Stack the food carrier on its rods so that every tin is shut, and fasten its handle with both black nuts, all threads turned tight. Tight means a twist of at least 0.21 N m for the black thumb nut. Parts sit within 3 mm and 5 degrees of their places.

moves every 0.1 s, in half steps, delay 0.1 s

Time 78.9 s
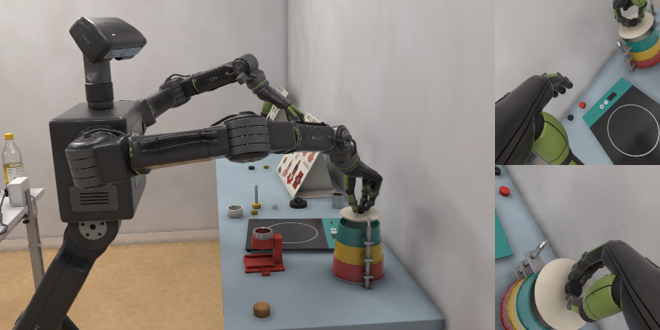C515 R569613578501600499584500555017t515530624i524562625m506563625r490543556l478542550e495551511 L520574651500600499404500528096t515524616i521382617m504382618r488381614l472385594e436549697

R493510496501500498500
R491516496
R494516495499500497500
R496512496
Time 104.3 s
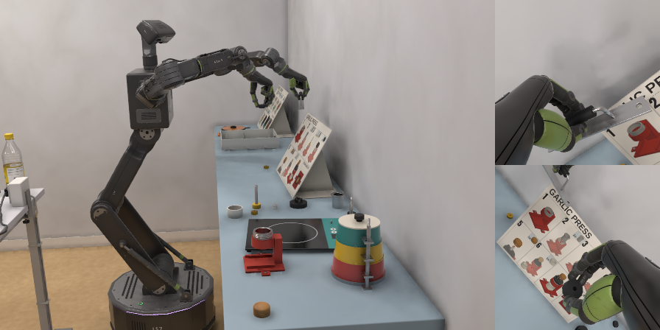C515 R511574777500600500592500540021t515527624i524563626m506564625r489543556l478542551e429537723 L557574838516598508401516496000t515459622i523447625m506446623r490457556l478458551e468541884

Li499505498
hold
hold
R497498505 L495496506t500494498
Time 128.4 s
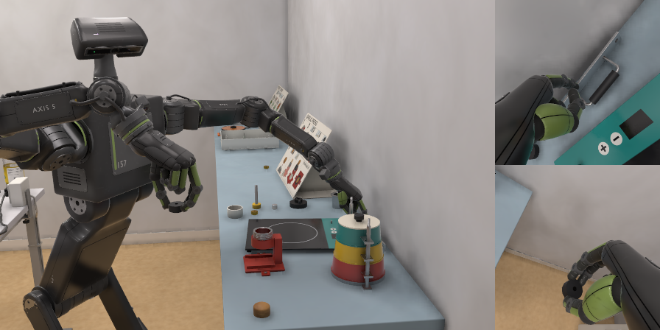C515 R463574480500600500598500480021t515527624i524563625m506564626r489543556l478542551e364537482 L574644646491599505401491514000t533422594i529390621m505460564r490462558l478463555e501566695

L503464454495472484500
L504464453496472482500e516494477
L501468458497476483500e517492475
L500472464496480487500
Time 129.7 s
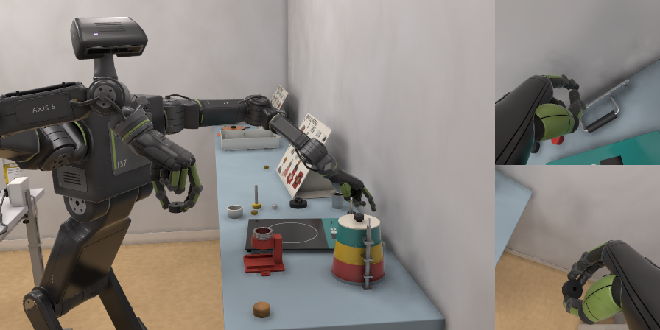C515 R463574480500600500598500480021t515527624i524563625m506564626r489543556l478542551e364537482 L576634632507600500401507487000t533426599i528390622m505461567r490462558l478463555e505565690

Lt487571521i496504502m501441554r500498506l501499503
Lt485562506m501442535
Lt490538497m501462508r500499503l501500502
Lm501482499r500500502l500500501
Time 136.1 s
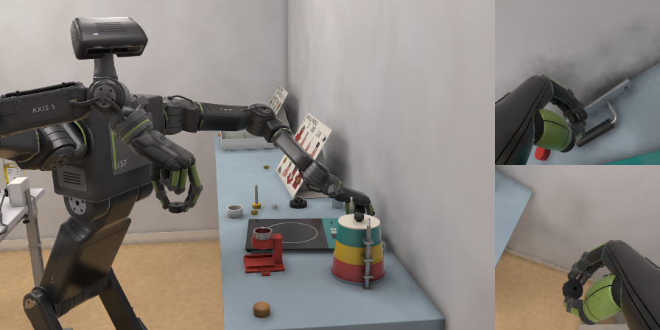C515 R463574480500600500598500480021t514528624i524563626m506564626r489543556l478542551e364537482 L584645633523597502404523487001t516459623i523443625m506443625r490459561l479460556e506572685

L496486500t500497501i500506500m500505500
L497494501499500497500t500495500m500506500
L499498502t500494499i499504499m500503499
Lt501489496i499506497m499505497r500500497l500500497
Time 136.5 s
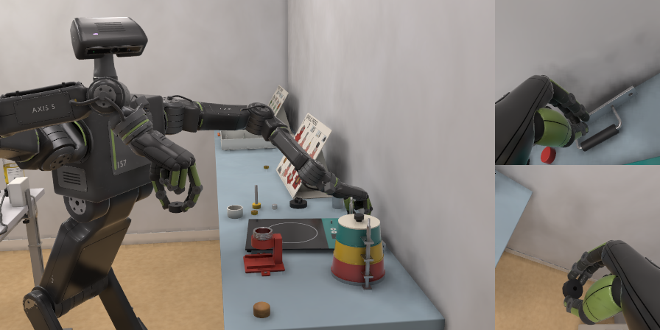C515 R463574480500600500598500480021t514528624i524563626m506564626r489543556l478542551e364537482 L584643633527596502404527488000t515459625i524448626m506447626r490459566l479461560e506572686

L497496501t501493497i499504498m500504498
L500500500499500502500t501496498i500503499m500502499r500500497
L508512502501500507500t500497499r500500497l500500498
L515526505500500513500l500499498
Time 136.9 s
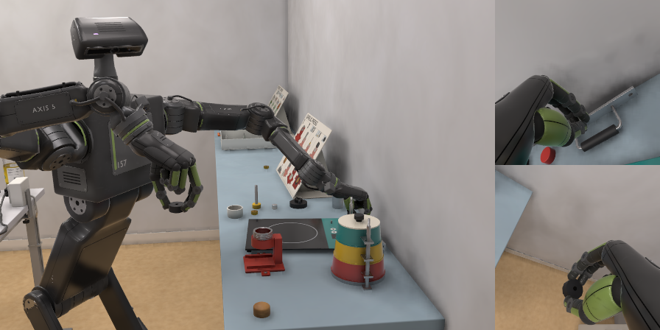C515 R463574480500600500598500480021t514528624i524563626m506564626r489543556l478542551e364537482 L584643633526596502404526487000t515457624i524449625m507449625r490459563l479461557e506572686

L515528505500500513500r500499498
L510524503500500509500
L504520502
L502518501
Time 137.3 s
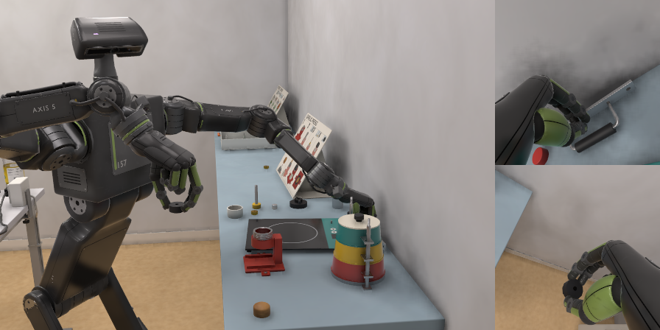C515 R463574480500600500598500480021t514528624i524563626m506564626r489543556l478542551e364537482 L587649633518598502402518487000t515458624i524449625m506449625r490459560l478460555e508573682

L501518503500500500500
Rt503521494i498489497m500490496 L497516501
L489508499
L479502496t501494498i499504499m500504499r500500501
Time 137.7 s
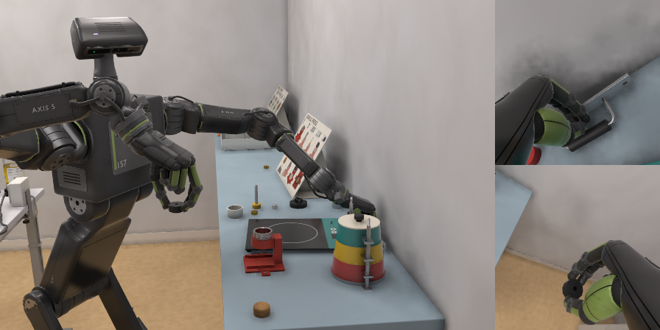C515 R463574480500600500598500480021t515528624i524563626m506564626r489543556l478542551e364537482 L588653634517598502402517487000t515457624i524449625m506448625r490459560l478460555e508575680

L474502498t501489496i498506498m499506497r500500499l500500499
L474502498t502487495i497508497m499507496r500499498l500499498
Rt502520494 L474500498
L477498497r500499497l500499498
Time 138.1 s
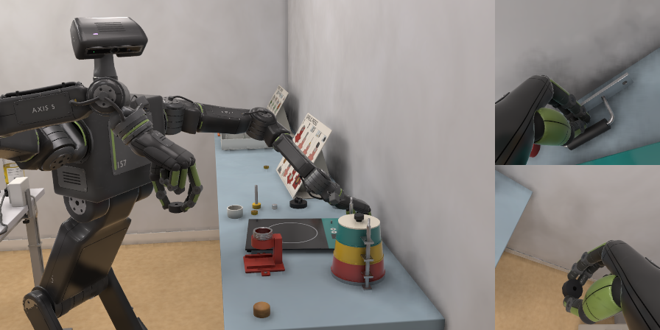C515 R463574480500600500598500480021t515528624i524563626m506564626r489543556l478542551e364537482 L583653633518598502402518487000t515455623i524449626m506449625r490458559l478459554e507575682

L487486498m500506497l500499498
L500472500
Rt502519494m500491496 L510464503501500498500r499499499
L513464504500498496500i498507497
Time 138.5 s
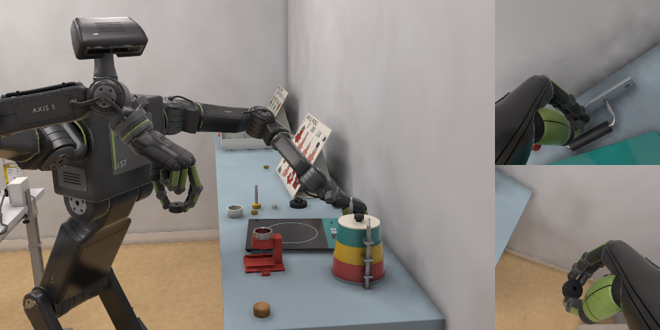C515 R463574480500600500598500480021t515528624i524563626m506564626r489543556l478542551e364537482 L581651632517598502402517488000t515455623i524449626m506449625r490457557l478458552e507574684

L516468504500500496500t501496498i499502499m500501499r500501502l501501502
L514474503500500496500t500508500i501490501m500492500r500502507l500501503
L508486502t500515500i502487500m500487500r500502508l501504505
L502494501501500498500t500515501i501488500m500488501r500501506l501502506
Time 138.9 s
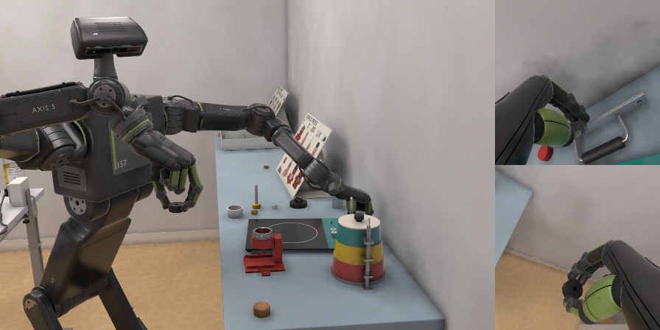C515 R463574480500600500598500480021t515527624i524563626m506564625r489543556l478542551e364537482 L584644633520598502403520487000t515456623i524447626m507447625r490458559l478459553e506572685

Lt500509501i499494500m500494501r500501503
Li499498500r500500502
Lr500500501l500500501
hold
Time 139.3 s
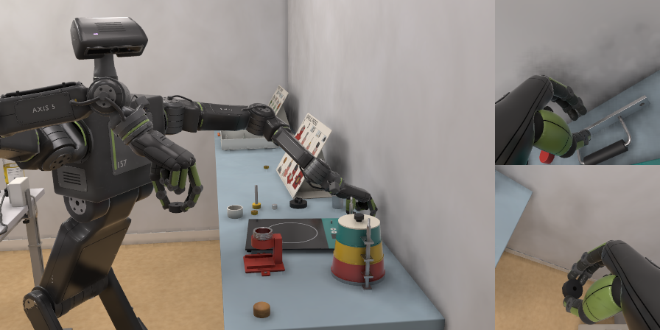C515 R463574480500600500598500480021t515527624i524563626m506564625r489543556l478542551e364537482 L585644633521598503403521487020t515471624i524436626m507436625r490460566l479461559e507572685

L498502499
L503516499500504500500
L505530498500508500500
L504534500500508500500
L502528501
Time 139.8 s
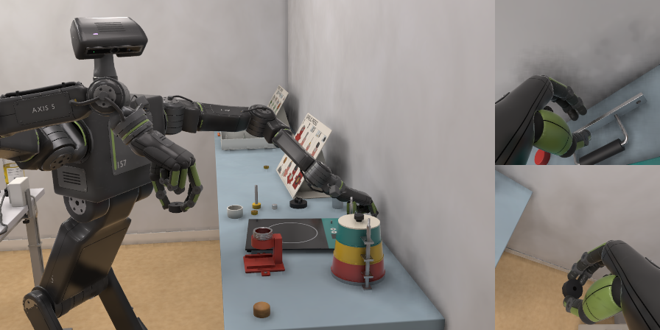C515 R463574480500600500598500480021t515527624i524563626m506564625r489543556l478542551e364537482 L586648633521598502403521490020t515471624i524436626m507436625r490460566l479461559e507573683

L500524500
L500520500t500498500i500502500m500501500
L499512502t500492498i499505499m500504499r500500499
L497506501t500496500i500504500m500504500r500501500
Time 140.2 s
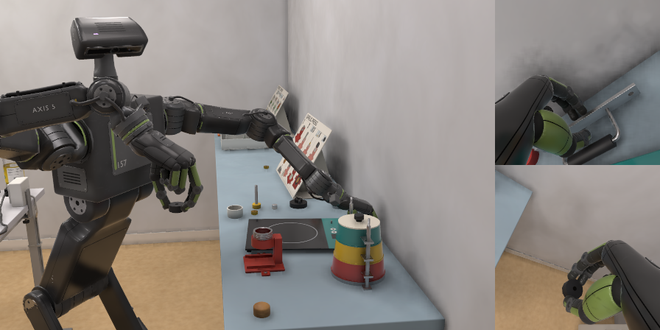C515 R463574480500600500598500480021t515527624i524563626m506564625r489543556l478542551e364537482 L587654633521598502403521492019t515470624i524436626m507436625r490460566l479461559e507576681

Lt501491498i499505499m500505499r500500499l500500499
Lt500503501i501500500m499500500r500500501l501500500
Lt500496499i500503499m500503499r500500499l500500499
Lt501489496i499507498m500507497r500500497l500499498
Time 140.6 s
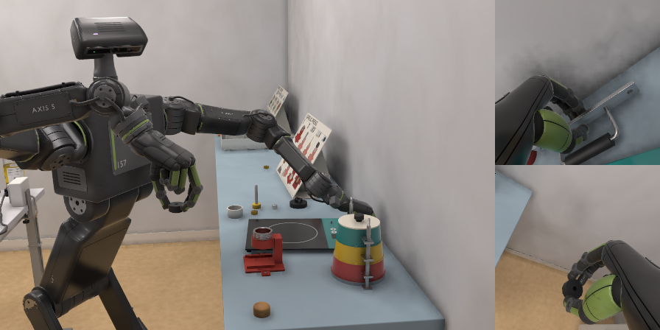C515 R463574480500600500598500480021t515527624i524563626m506564625r489543556l478542551e364537482 L587655633521598502403521492008t516464623i524441625m506440625r490460566l479461559e507577681

Lt502478491i498512496m499512495l501500497
Lt502480491i498511496m499510495r500500497l501499497
Lt502480491i498511496m499510495r500500497
Ll500500498
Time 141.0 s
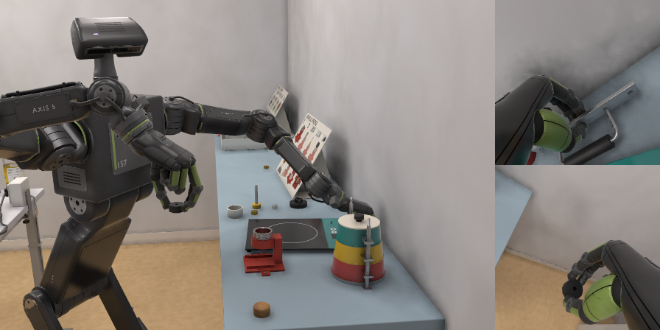C515 R463574480500600500598500480021t515527624i524563626m506564625r489543556l478542551e364537482 L587655633521598502403521492000t515459622i523444624m506444624r490460562l479460556e507577681

Lm500511495r500500497l500500498
Lt503480491i498512495l500500498
Lr500499497l500499498
hold
hold
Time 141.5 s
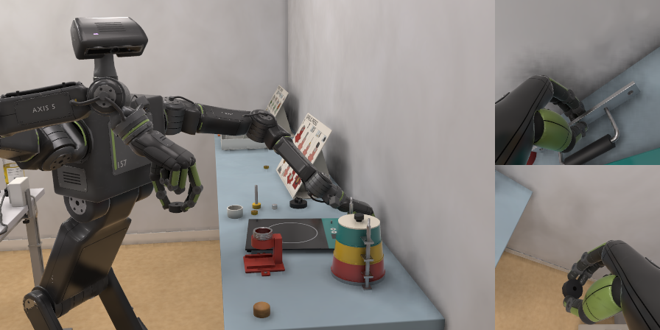C515 R463574480500600500598500480021t515527624i524563626m506564625r489543556l478542551e364537482 L587655633521598502403521492000t516459622i523445624m507444624r490459558l478459552e507577681

L498490499t502479491r500499499l500499499
L498482499
L497476501
L495476502t502478490r499499499l500500499
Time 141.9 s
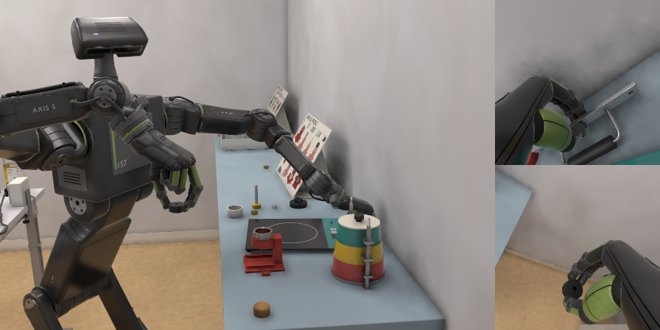C515 R463574480500600500598500480021t515527624i524563626m506564625r489543556l478542551e364537482 L586652632521598502403521492000t516459623i523445624m507445624r490458557l478458551e507576682

L493468501
L491462500
L492462498
L493468501
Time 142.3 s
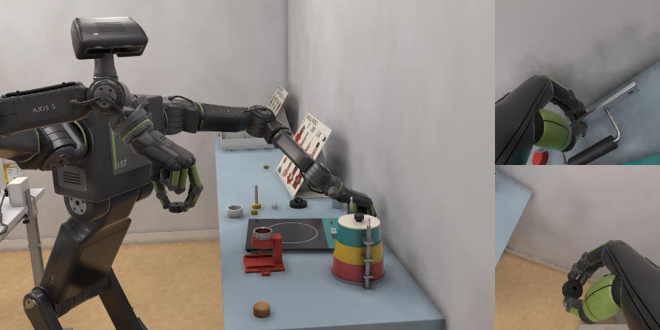C515 R463574480500600500598500480021t515527624i524563626m506564625r489543556l478542551e364537482 L585647633521598502403521492000t516459623i523445624m507445624r489458556l478458551e507573684

L496478500
hold
hold
L473484504
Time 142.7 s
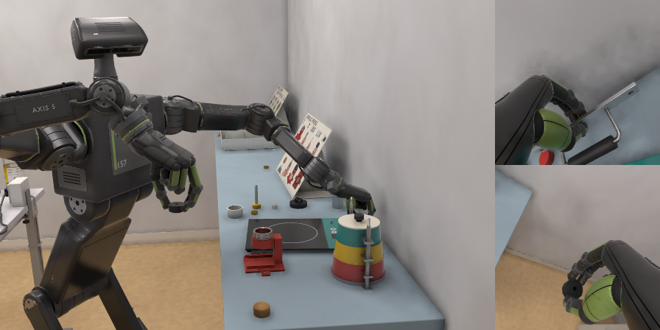C515 R463574480500600500598500480021t515527624i524563626m506564625r489543556l478542551e364537482 L585644633521598502403521492000t516459623i523445624m507445624r489458556l478458551e506572686

L445470511e482480536
L427460513e475476546
L417456510500502500500
L410456502500508504500
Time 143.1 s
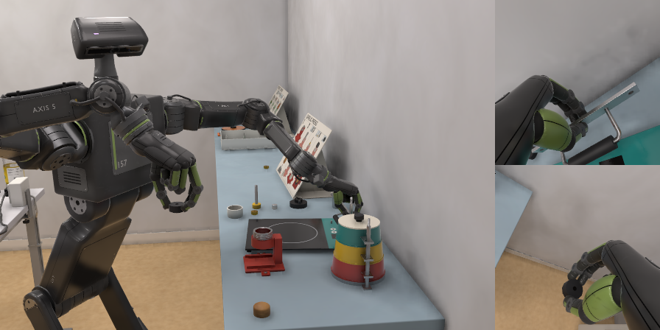C515 R463574480500600500598500480021t515527624i524563626m506564625r489543556l478542551e364537482 L570637635521598502403521492000t516459623i523445624m507445624r489458556l478458551e501568695

L409458495501516507500
L411462487502520510500
L411464482503522513500
L411464476503522513500
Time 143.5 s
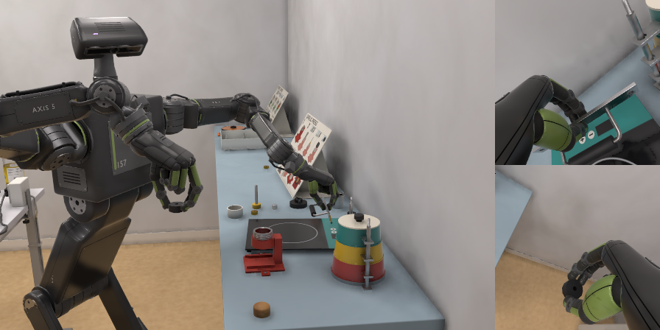C515 R463574480500600500598500480021t515527624i524563626m506564625r489543556l478542551e364537482 L553630633516599501401516504000t516459623i523445624m507445624r489458556l478458551e495565703

L413464468502522510500
L427468450503518508500
L444474429501514507500
L468482412e558496433
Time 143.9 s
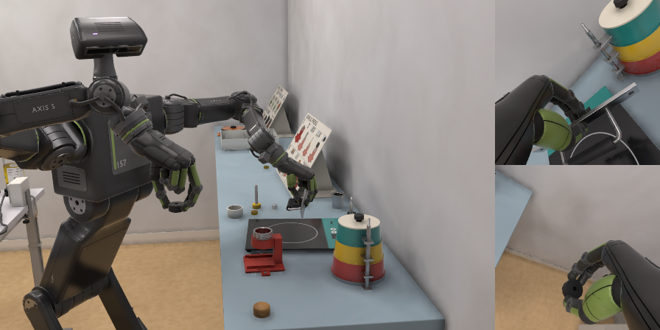C515 R463573480500600500598500480021t515527624i524563626m506564625r489543556l478542551e364537482 L535623622509600500402509520000t516459623i523445624m507445624r489458556l478458551e495564702

L487488404
L500490402
L500492402499500502500
L497492403
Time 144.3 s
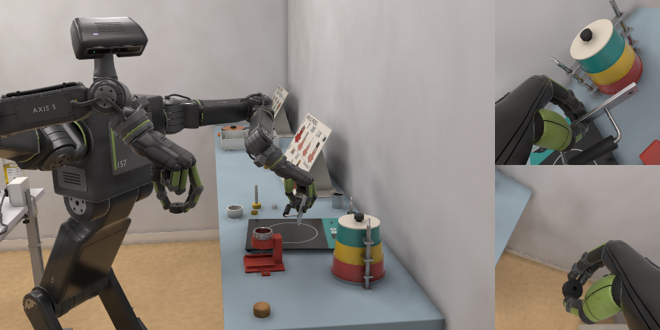C515 R463574480500600500598500480021t515527624i524563626m506564625r489543556l478542551e364537482 L534622603508600501402508520000t516459623i523445624m507445624r489458556l478458551e506564688

L495494406
L492498404
L489502405
L486506408
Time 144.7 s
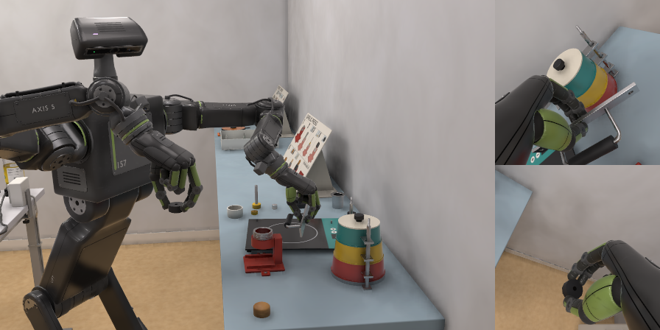C515 R463574480500600500598500480021t515527624i524563626m506564625r489543556l478542551e364537482 L533621582508600501402508520000t516459623i523445624m507445624r489458556l478458551e514565666

L483508409t503477489i498510496m498510496r500499500
L481512408
L479516411
L478530427
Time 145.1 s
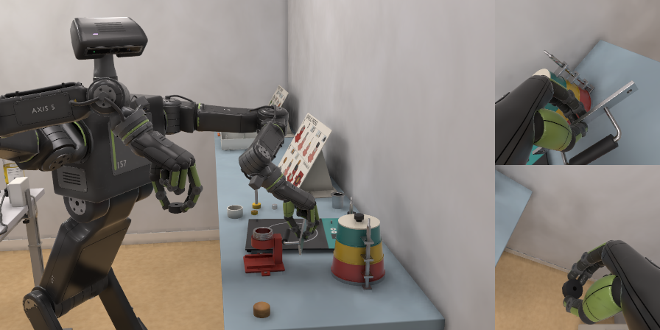C515 R463574480500600500598500480021t515527624i524563626m506564625r489543556l478542551e364537482 L529625559508600501402508521000t516459623i523444625m506445624r490457556l478458551e515568639

L480542445
L485552468
L486558484
L487560496
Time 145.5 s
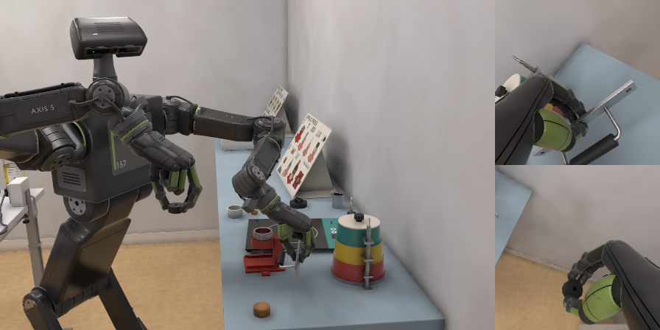C515 R463574480500600500598500480021t515527624i524563626m506564625r489543556l478542551e364537482 L526635550509600501402508520000t516459623i523444625m505445624r490457556l478458551e513573630

L487558500
L488554501
L491544500499500502500
L495532502
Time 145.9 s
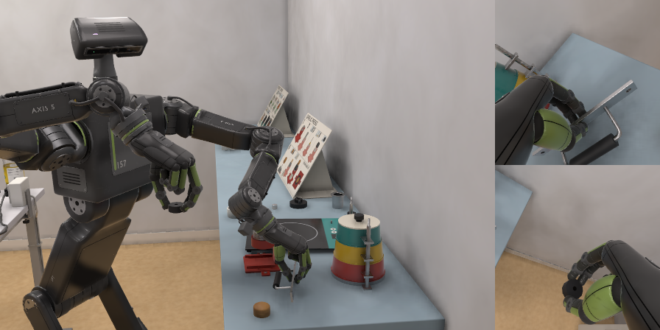C515 R463574480500600500598500480021t515527624i524563626m506564625r489543556l478542551e364537482 L524648549509600501402508520000t516459623i523444625m505445624r490457556l478458551e510580627

L496522503
L498518504
L498516504
L498510504
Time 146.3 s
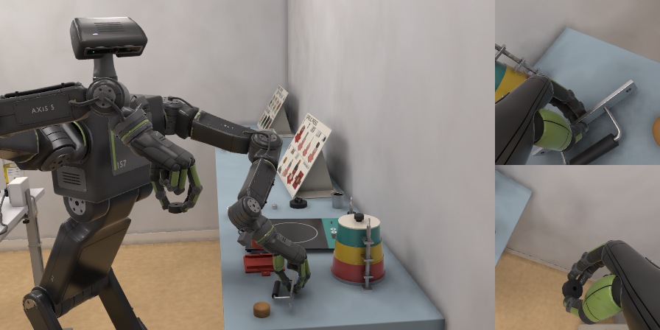C515 R463574480500600500598500480021t515527624i524563626m506564625r489543556l478542551e364537482 L523653549508600501402508520000t516459623i523444625m505445624r490457556l478458551e509583626

hold
L501496503
Rt503520494m500492497
hold
hold
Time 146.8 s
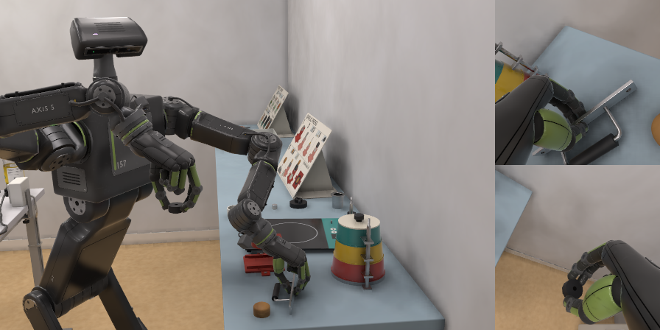C515 R463574480500600500598500480021t516528624i524563626m506564625r489543556l478542551e364537482 L523654549508600501402508520000t516459623i523444625m505445624r490457556l478458551e509584626

L501496503
Lt502477489i498511496m500509495
L501496503
hold
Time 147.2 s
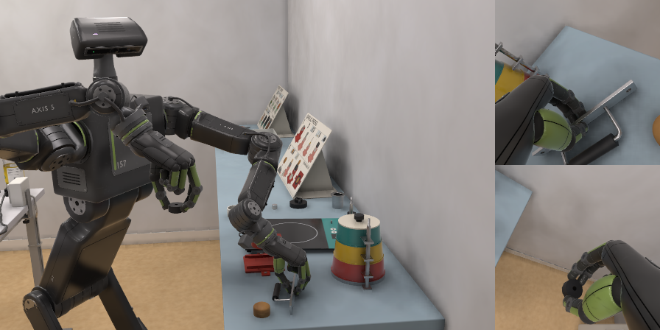C515 R463574480500600500598500480021t516528624i524563626m506564625r489543556l478542551e364537482 L523654549508600501402508520000t516459623i523444625m506445624r490457556l478458551e509584626

hold
hold
Lt501488495i499506498m500505498
Lt499500500i500501500m500501500
Lt500502500i500498500m500498500
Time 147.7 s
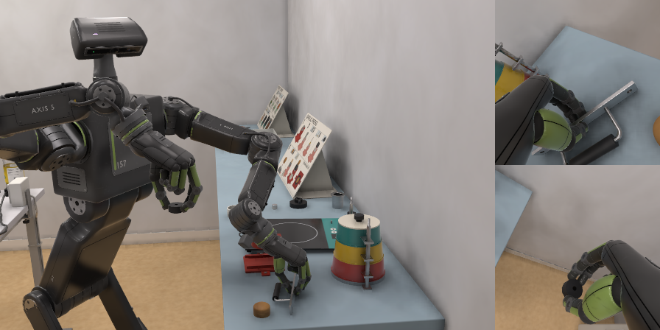C515 R463574480500600500598500480021t516528624i524563626m506564625r489543556l478542551e364537482 L524654549508600500402508520000t516460623i523444625m506445624r490457556l478458551e509584626

Lt500503500i500496500m500496500
Lt500503500i500495500m500495500
Lt500503500
Lt500503500m500497500r500501502l500501501
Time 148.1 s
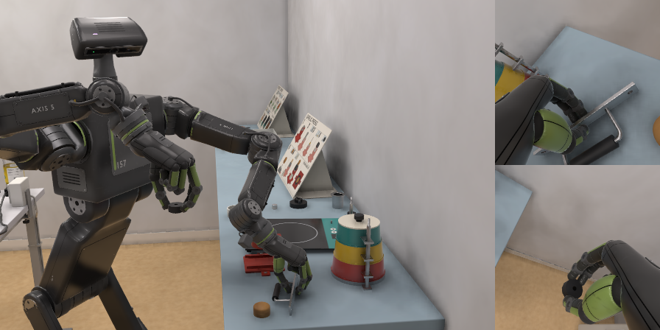C515 R463574480500600500598500480021t516528624i524563626m506564625r489543556l478542551e364537482 L524654549508600500402508520009t515464623i523440625m506441625r490457556l478458551e509584626

Rt501519494i498488496 Lt500503500i500499500r500500504l501502506
L500492504t500503501i500499500m500498500r500501504l500501504
L500478504m500499501r501503504l501501503
L499466502499500502500t500502501r500502504l500500502
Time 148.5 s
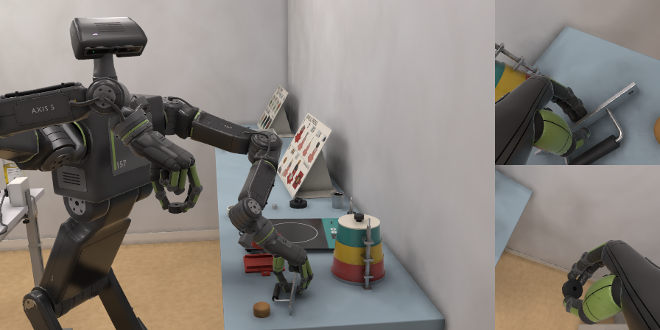C515 R463574480500600500598500480021t515527624i524563626m506564625r489543556l478542551e364537482 L524653549508600500402508520014t515468624i523438625m506438625r490458560l478460555e509584627

L499462502499496506500r500501505
L501462503500494509500t500495500i501504500m500505500l501500504
L500466504499494511500
L500476504500494509500t500495500i500505500m500506500
